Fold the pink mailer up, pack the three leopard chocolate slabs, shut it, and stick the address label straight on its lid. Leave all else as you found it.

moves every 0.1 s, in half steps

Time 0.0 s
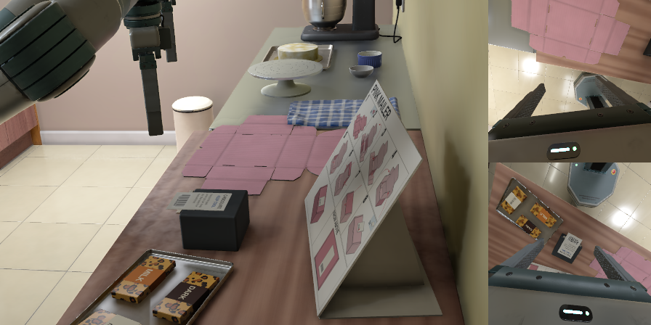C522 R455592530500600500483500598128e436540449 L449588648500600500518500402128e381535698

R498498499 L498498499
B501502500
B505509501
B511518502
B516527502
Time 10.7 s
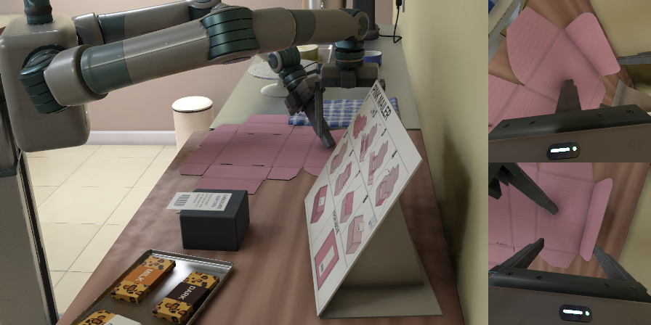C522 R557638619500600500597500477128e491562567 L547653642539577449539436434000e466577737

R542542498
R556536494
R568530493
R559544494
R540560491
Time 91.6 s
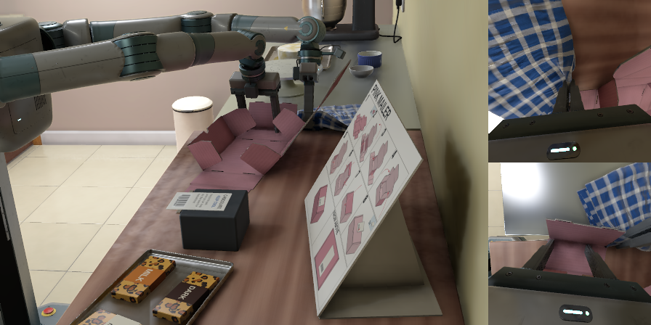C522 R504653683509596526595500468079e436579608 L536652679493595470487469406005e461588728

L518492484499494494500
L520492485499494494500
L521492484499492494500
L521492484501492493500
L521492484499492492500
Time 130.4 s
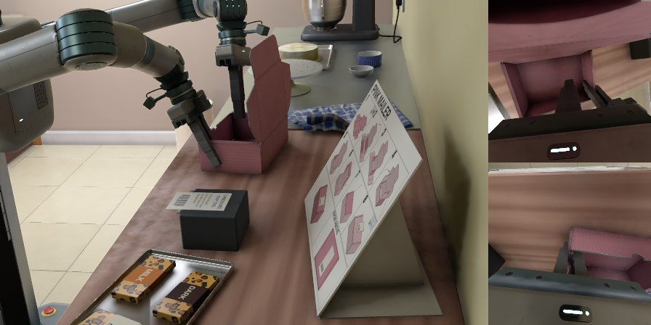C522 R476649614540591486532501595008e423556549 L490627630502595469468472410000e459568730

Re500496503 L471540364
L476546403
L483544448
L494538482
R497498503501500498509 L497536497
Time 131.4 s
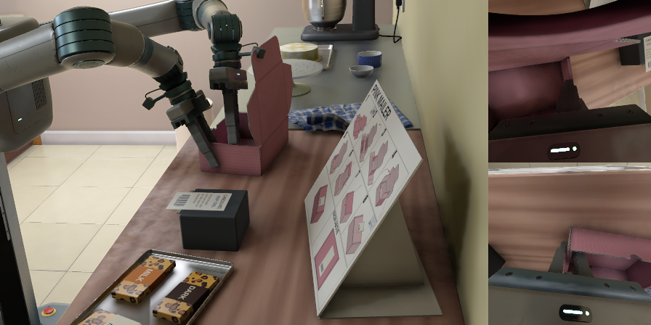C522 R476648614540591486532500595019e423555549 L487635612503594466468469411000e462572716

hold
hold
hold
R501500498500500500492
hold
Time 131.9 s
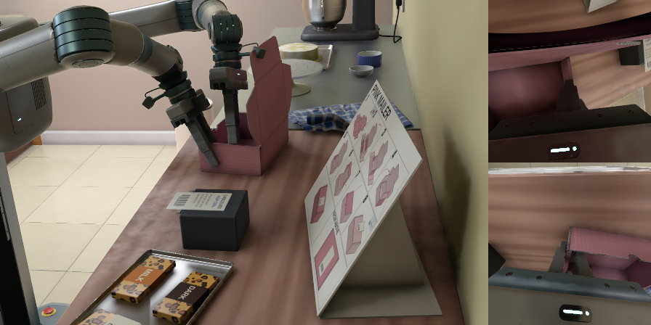C522 R476648614540591486532501595013e423555550 L487635612502594466468469411000e462573716

hold
R502500501
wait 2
R502500501500500500514 L496502499
R502498501 L498466506507500501500
L506456546514500501500
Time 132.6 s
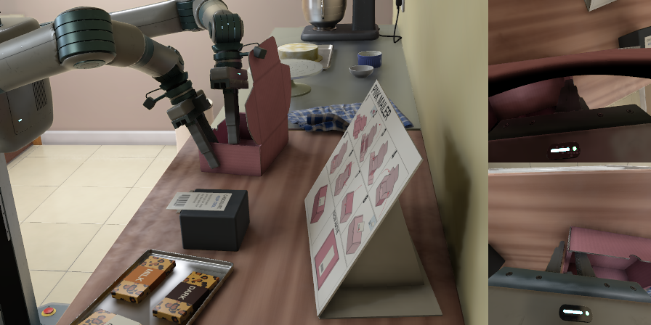C522 R477649614540591486532500595026e423555550 L487635612501595468468470410000e461572715

R494488501 L516454595521500499500
R481454505 L520466637526500500500
R472420509500500500500 L525480657528500500500e487472567
R469396506500500503500 L530490660529500503500e486478568
R470392496502500510500 L533492660530500501500e485478563
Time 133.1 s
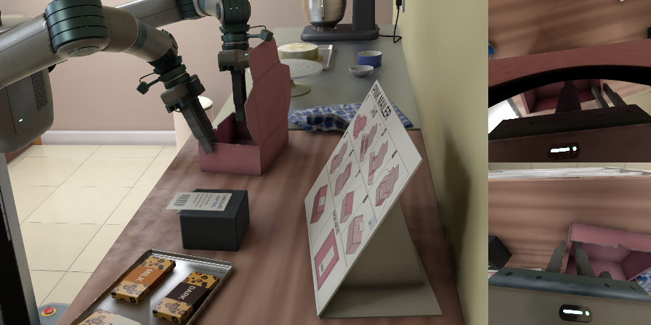C522 R474639615540591486532500595026e420549549 L491629635501598483468484407000e459565726

R474410466509500528500 L531494659530500501500e485482560
R483434438515502545540 L532494657528498500540e483482559
R505470409523508560540 L540496648521482494540e478492575
R520496390527516563536 L552498640511462483540e472496588
R512508371523536547500 L560502633503448474533e468500597
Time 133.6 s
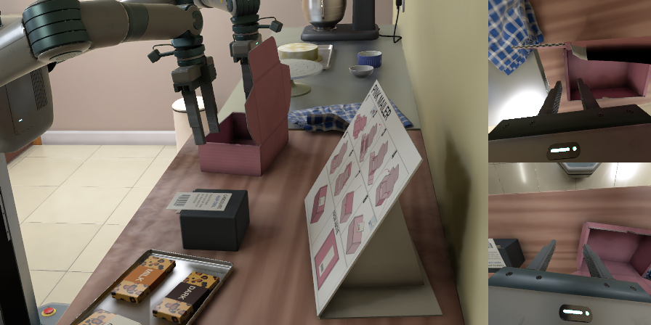C522 R473628601508600496537500593070e414548539 L500628668506600499479500402055e455562741

R490508353514554527500 L564506631500442469500
R469502341507570511500 L571512622499448473500
R458498335502578501500 L579522613498456480500
R455498333500580500500e412508406 L589534603499464489500
R457500331499580502500e410506414 L599544598499470494500
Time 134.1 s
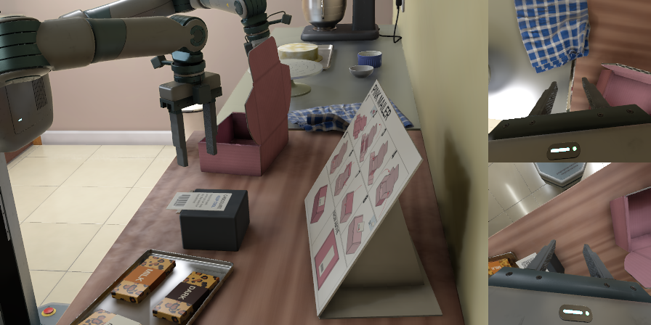C522 R467628570500600501575499566070e401553520 L516632691520598502511500401064e450565756

R459500331499580502500e409506421 L603550596501472498500
R458498332499580502500e411510428 L601554592501476498500
R457498334497580500500e412514434 L586572575501482498500
R455498333498580499500e418518442 L570590554501488498500
R457498334498580499500e419520447 L543586532
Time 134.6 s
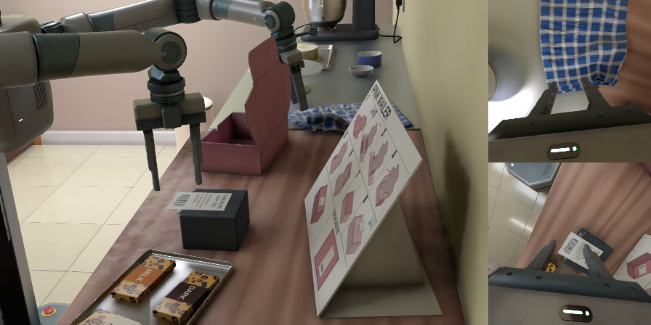C522 R460628537500600500599500517070e383555505 L534646706519598505525500403064e452573755

R457502334500580500500e427522454 L523568516
R460520339499576502500e436526461 L508542506
R461544348499572502500 L500526503
R465574361497560500500 L499514507500504497500
R471592384497546500500 L500512516500506500500
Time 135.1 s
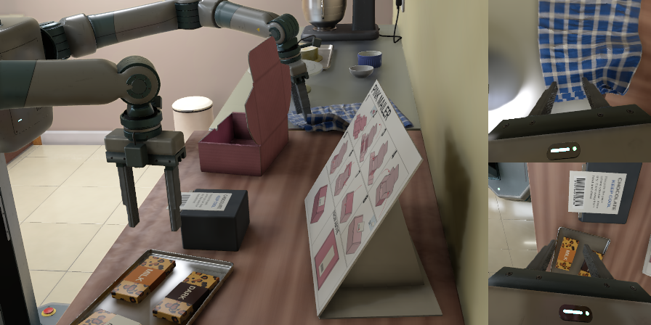C522 R453636506500600501595500468070e369560496 L536653707520598505524500403064e453577753

R479576421497528500500 L501512527500510500500
R490544458 L503512538500514500500
L502512548500518500500
L503512557500520500500
L503512559500522500500
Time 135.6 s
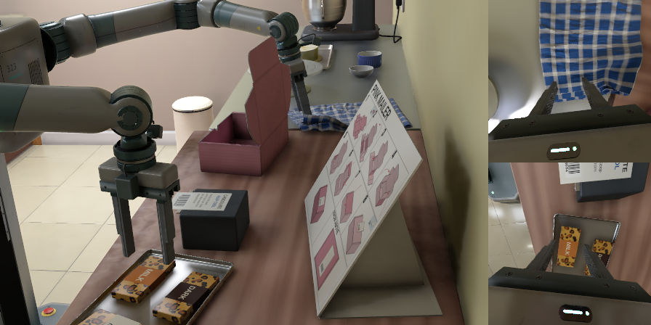C522 R451644498500600500592500460070e366566494 L537653714521598503514500401064e451578758

R499500502500500500500 L503512559500522500500
L502512561500522500500
L502512561499522502500
R499496504 L502512561499520502500
L502512555499520502500
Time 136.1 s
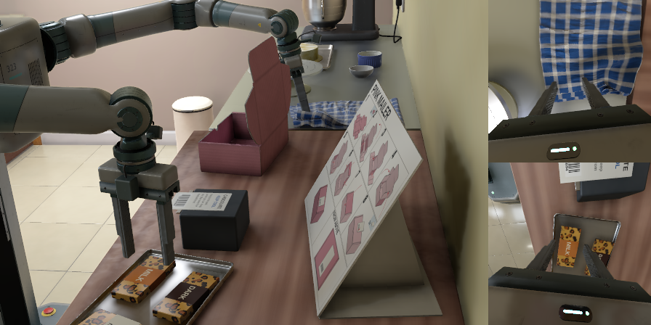C522 R451644498500600500592500460070e366566494 L538653725521598500500500400064e448580764

L499512548500516500500
L500510541500514500500
L500502528
L498488519
L498456509e501476496
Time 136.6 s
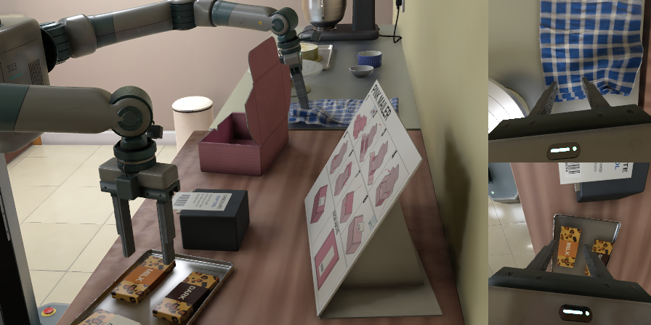C522 R451644498500600500592500460070e366566494 L538652731521598499493500400064e446580767

L497426503
L497426500
hold
hold
hold
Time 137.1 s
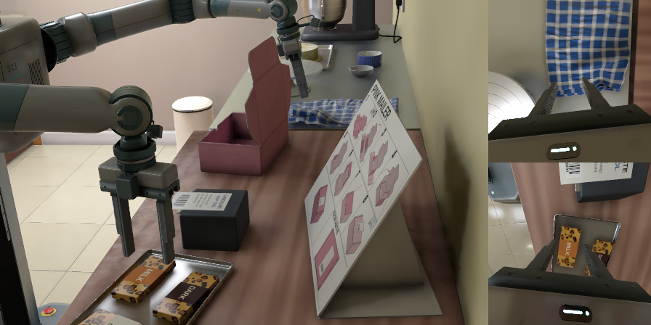C522 R451644498500600500592500460070e366566494 L538643731521598498492500400064e445575767

hold
hold
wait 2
L494498501
R497498500 L493496502
R496498502 L493496502
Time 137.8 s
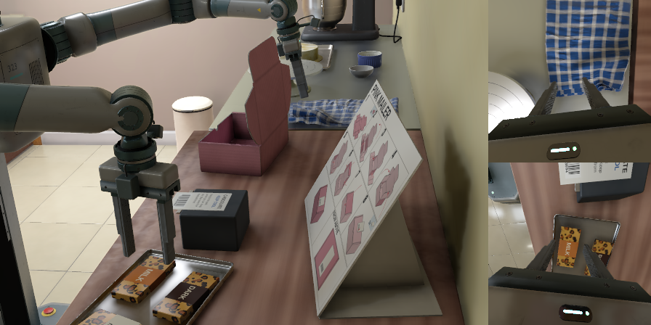C522 R451644498500600500592500460070e366566494 L538643731521598498492500400064e445575767

hold
hold
hold
hold
R494516495 L497498500
R491530492
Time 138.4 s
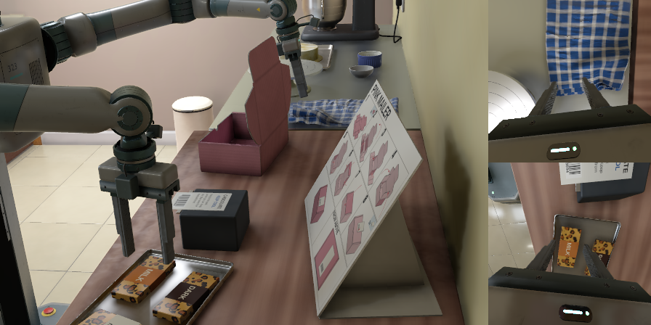C522 R451644499500600500592500460070e366566494 L537642731521598498492500400064e445575768

R489538491
R494534495
R497524497
R499516502
hold
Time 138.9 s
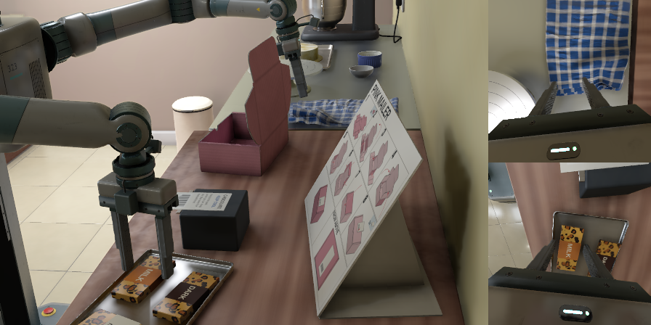C522 R450650497499600500592500460070e365569493 L537642731521598498492500400064e445575768

R499504502
hold
R497500500500500500477
R497498500
hold
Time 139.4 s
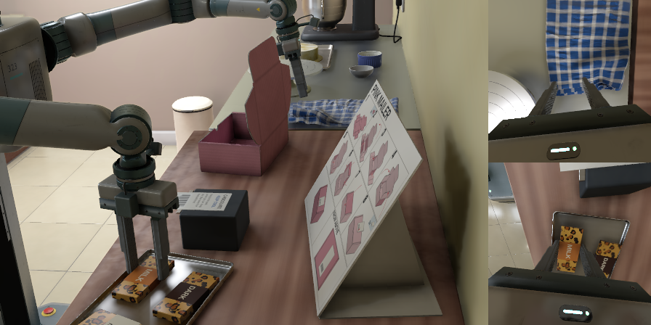C522 R450651497499600500592500460051e365569493 L537642731521598498492500400064e445575768

hold
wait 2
R499444502e505476507 L499478466502504504500
R501392508e500456510 L501462429502506507500
R508356532500494497500e507440516 L507458393
R512360561500484500500 L510472377501504506466
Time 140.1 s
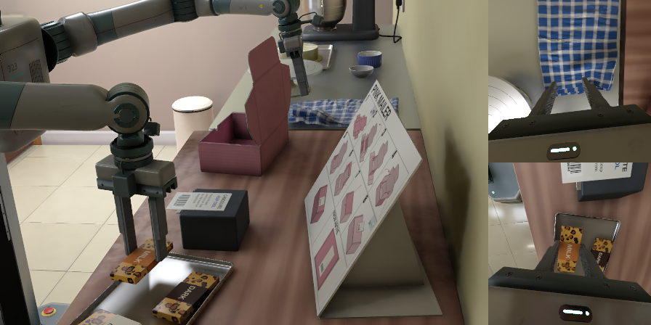C522 R450639498500600500592500460050e365564494 L538638723518598499490500400064e448572761

R521396602500458500500 L515486370
R527434638500432500500 L514500375
R529466662500412500500e565468537 L504530403
R530480673500406500500e576470543 L489562440
R531488674502408501500e585474551 L475576470
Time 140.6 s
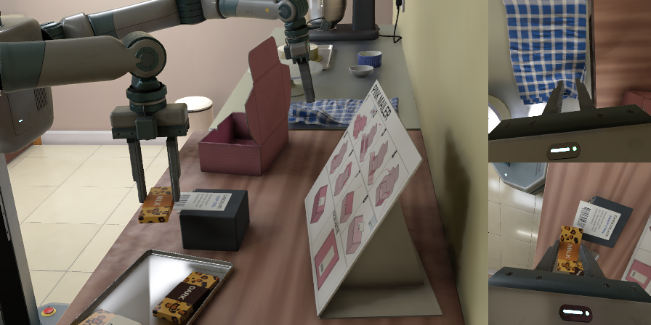C522 R455626523500600499600500502050e373556500 L540641701517599499489501401030e455573747

R537494677502412501500e594480558 L467574486498500499500
R541500675502416501500e601486566 L464552491
R543504673500418500500e605488574 L461530494
R544504672501420498500e607492581 L467496496
R544504672501420498500e606494588 L473464499499496502506
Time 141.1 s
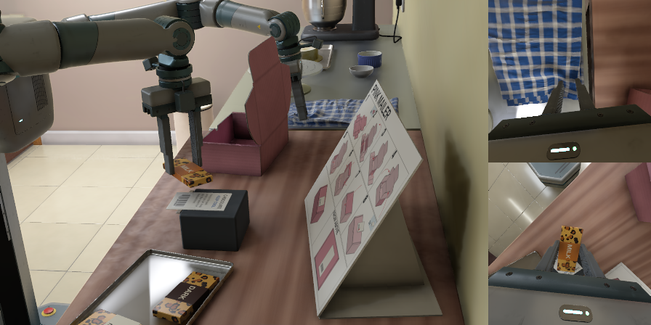C522 R463626554499600499585501552050e392552512 L534651699517598498489500401030e454577752

R544504672501420498500e605498596 L472418503491476511500
R544506672501422498500e606504604 L466382504484452520500
R544504672501426498500e603508611 L466368498480432525500
R545504670501434498500e598510620 L468372489481422526500
R548504670500454500500e593512629 L475392477487416526500
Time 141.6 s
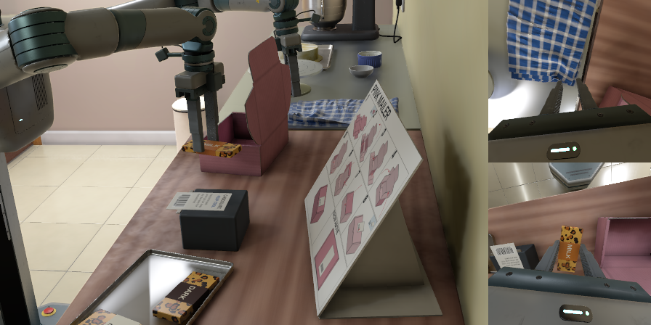C522 R472627587500600499547501588050e412551532 L529633699509599494515492401036e452568752

R552502668e587510640 L482408468494410523500
R552502668501490498500e581510648 L487420462497408523500
R555502668e572512653 L487424459498406522500
R553502666e564518660 L487426459498406522500
R553504664501500498500e556524666 L491428454499410520500
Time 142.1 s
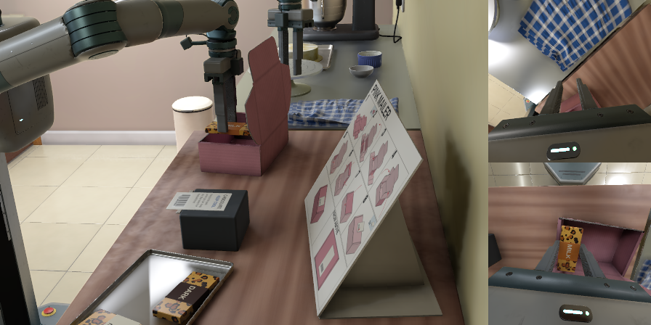C522 R484628624499600499532501595050e427553561 L526615692497599490575496433036e454560741

R550526654e547540661 L503440438501424518500
R543556635 L516454426500440513500
R530600591 L517470434501464508500
R516630547
R506614515
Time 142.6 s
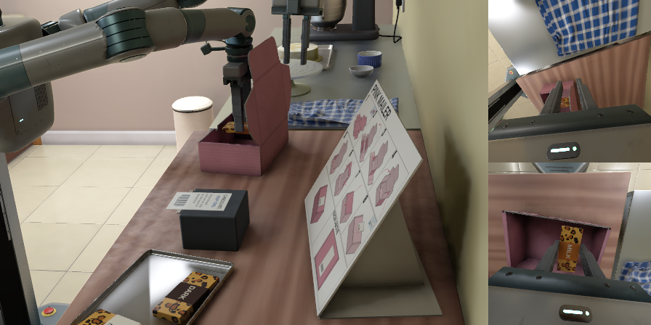C522 R492641648499600500532501595050e435563586 L528606681492599488594504466036e457556723

R499578502 L497496495500498500500
R496538499
R497518497500500500513
hold
R498502496500500500500
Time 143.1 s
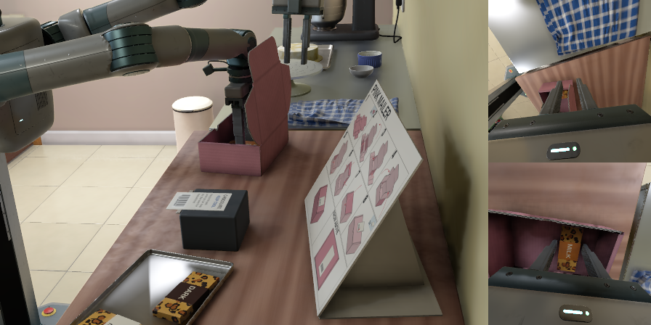C522 R492651649500600500532500595063e436569586 L528606680492599488594504467036e457556723

hold
hold
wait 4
R498498496 L494498498
hold
hold
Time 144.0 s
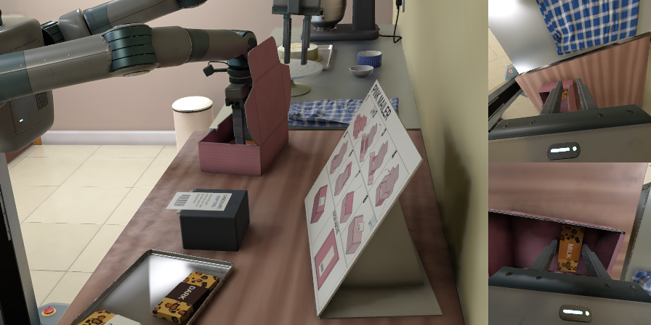C522 R492651648500600500532500595063e436569586 L528606680492599488594504467036e457556723

hold
hold
R496446499
R494396495
R485360475e481422479
R470366448500500500507e473418450
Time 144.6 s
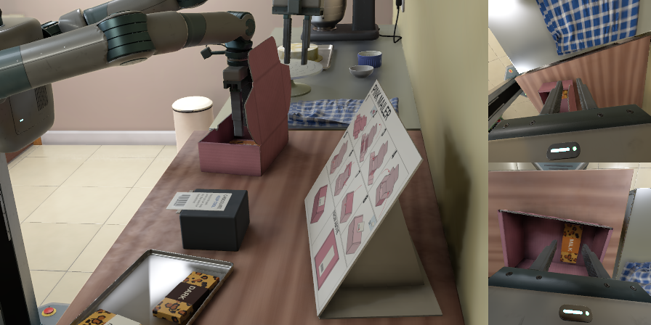C522 R492637647500600500532500595063e435563585 L528606680492599488594504467036e457556723

R459406408
R450448374 L495498496
R446480354
R445494345
R444500344e445494355
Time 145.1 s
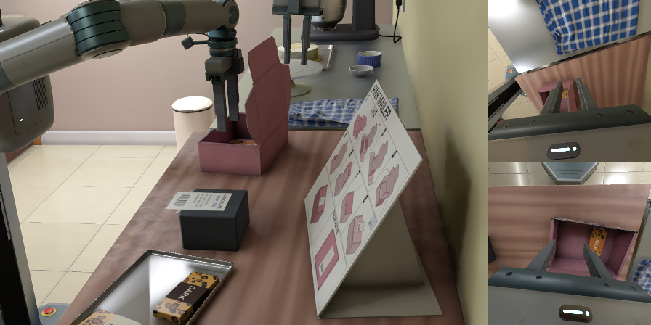C522 R483628622500600500532500595070e427553561 L528606680492599488594504467036e457556723

R444500344500502500500e439496363
R451500342500516500500e434498372
R462498341500530500500e433504382
R474498338499548502500e433506395
R483500337499562502500e436508407
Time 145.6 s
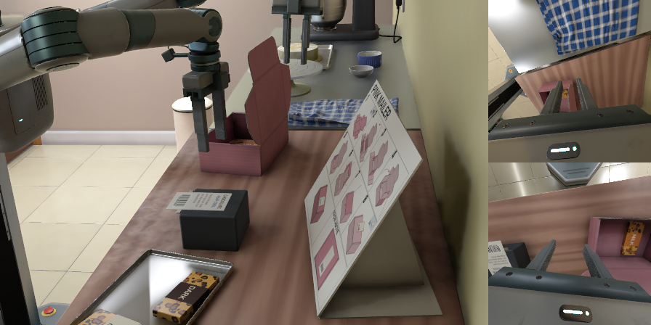C522 R475628591501600500548499588070e414552535 L528606680492599488594504467036e457556723

R488500336499570502500e437510416
R491498336499574502500e438508424
R492496334500574500500e440510431
R492496334500576500500e442510438
R494498336500576500500e446516443
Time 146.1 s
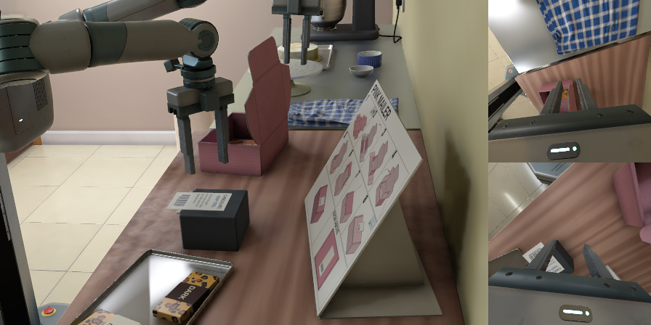C522 R474628562500600500581500558070e400553519 L528606680492599488594504467036e457556723

R494498336500576500500e449512451
R493498337497574500500
R493496337497574500500
R493496337497574500500
R493498337498574499500
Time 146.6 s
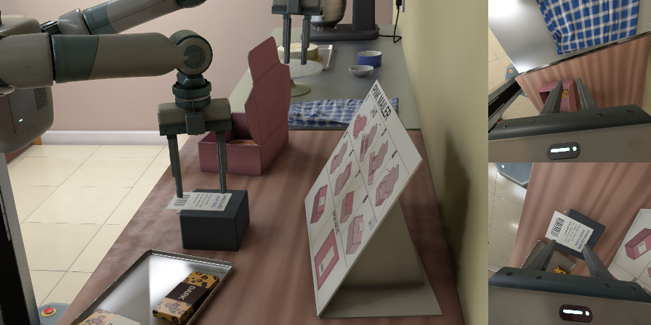C522 R473628526500600500600500506070e390556509 L528606680492599488594504467036e457556723

R491508339498568499500
R490520340498562499500e490526484
R489534342499554502500e499532492
R490544348497548500500
R487564361497538500500
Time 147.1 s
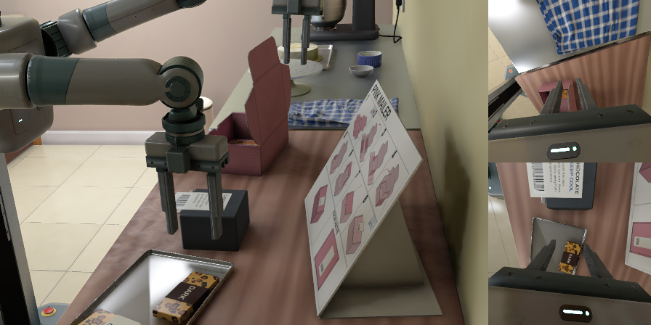C522 R472634495499600501594501466070e387561505 L528606680492599488594504467036e457556723

R485578382498530499500
R487564420
R491538457
R496512486
hold
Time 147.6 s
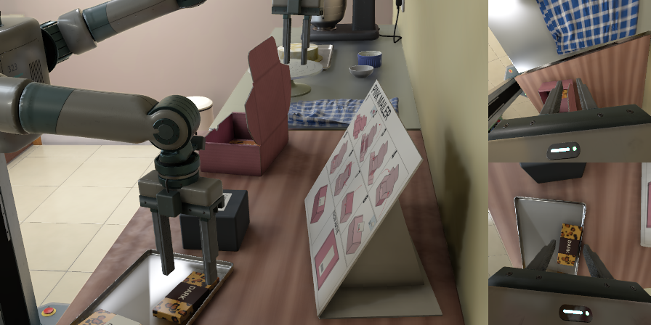C522 R470644481500600501590500457070e387569504 L528606679492599488594504467036e457556723

hold
hold
hold
hold
R499496504
R499496507
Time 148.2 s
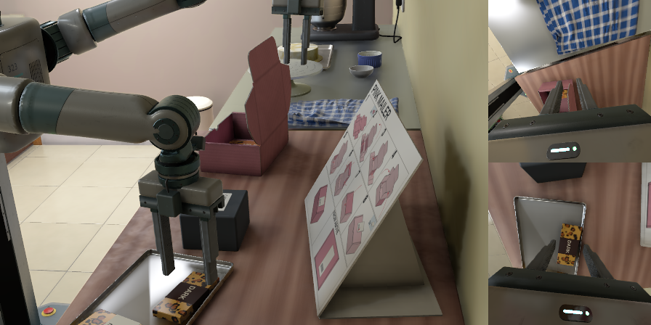C522 R470644481500600500590500457070e387569504 L528606679492599488594504467036e457556723

R499496507
R499496507
hold
hold
hold
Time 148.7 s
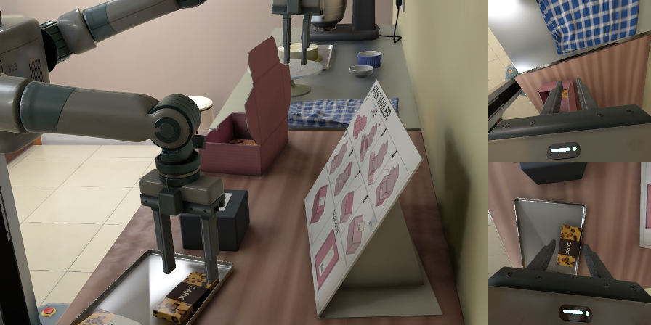C522 R470644482500600500590500457070e387568504 L528606679492599488594504467036e457556723

R496514502500502500500
R494530501500504500500
R494538501
R496534502
R496524502
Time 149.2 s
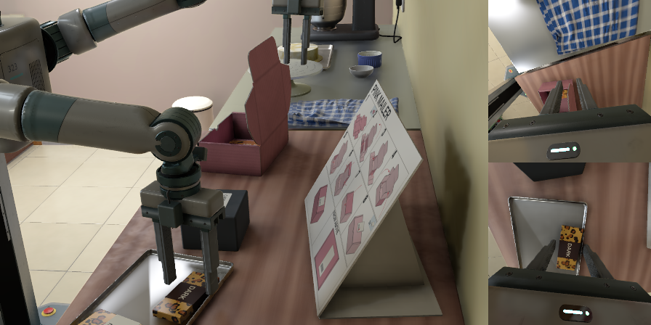C522 R470649482500600500589500455070e387571503 L528606679492599488594504467036e457556723

R497516503
hold
hold
hold
R497498503499500502477
hold
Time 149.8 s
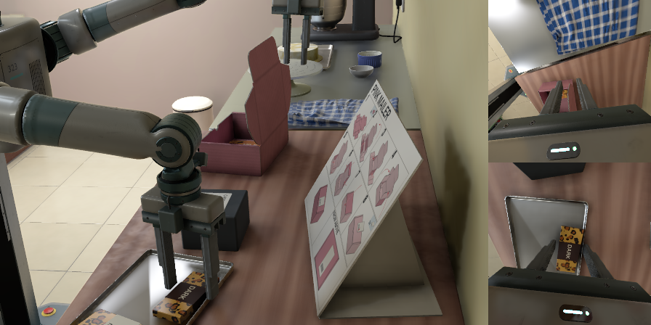C522 R470651482500600500589500455070e387572503 L528606680492599488594504467036e457556723

hold
hold
hold
hold
R497446503
R500398510
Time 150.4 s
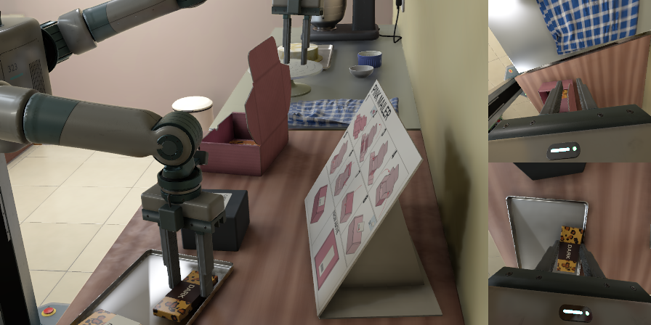C522 R470649482499600500589501455050e388572503 L528606679492599488594504467036e457556723

R511362540e510436523
R520366578498498499500e517430529
R514396617500478500500e511438524
R501430639500458500500
R485460655500436500500
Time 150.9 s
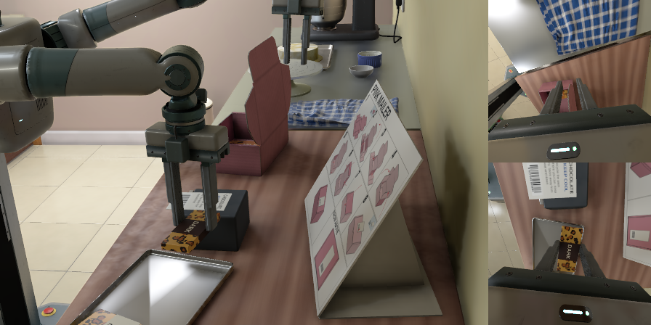C522 R472627500500600499594500467050e387559506 L528606680492599488594504467036e457556723

R476474663502424501500
R472484668502418501500
R477488672502418501500e515482517
R488494673502418501500e531482528
R501498673502420501500e550484540
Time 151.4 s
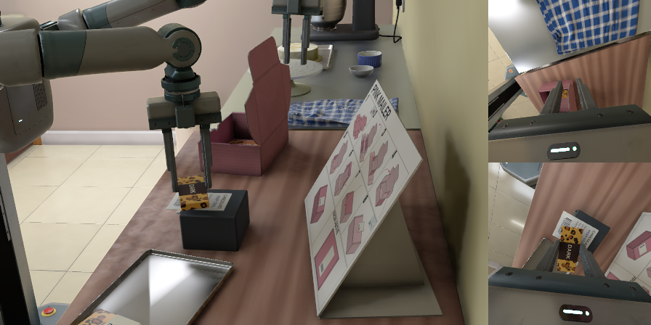C522 R469625532500600499598500520050e386554507 L528606680492599488594504467036e457556723

R508502674502420501500e563492549
R511504671502422501500e572494558
R513504672503422500500e574492565
R513504672503422500500
R513502672501422498500
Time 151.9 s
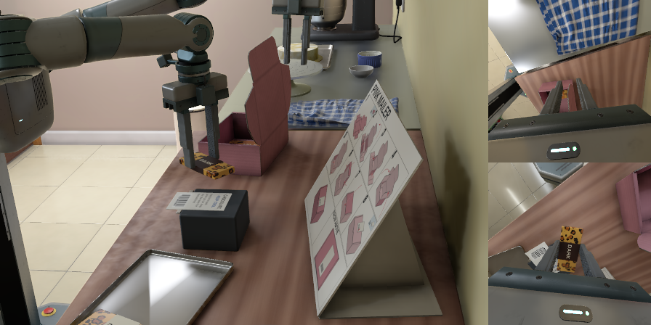C522 R472626565500600500574500568050e399552518 L528606680492599488594504467036e457556723

R511504671500422500500
R514504671500424500500e584506594
R518504669502430501500e583504604
R528504666503450500500e582504615
R539504665501470498500
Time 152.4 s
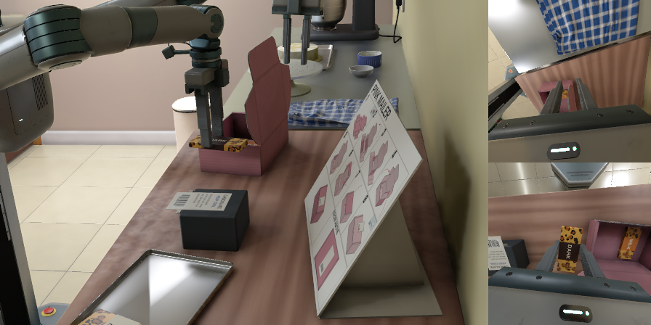C522 R476627599499600500536500593050e414551536 L528606680492599488594504467036e457556723

R546504663501488498500
R549508658
R547530646
R542560626e557544621
R527602584
